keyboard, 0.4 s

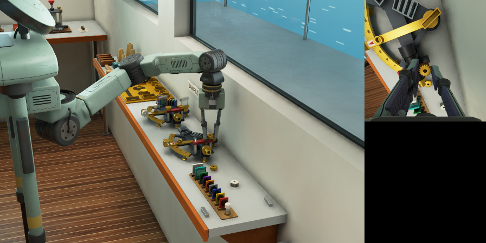R 100 679 1541, 0 100 0, 100 0 -1, 23. Base. Camera 776, 0 38 92, 100 -1 0

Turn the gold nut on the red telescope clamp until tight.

> e50 x10
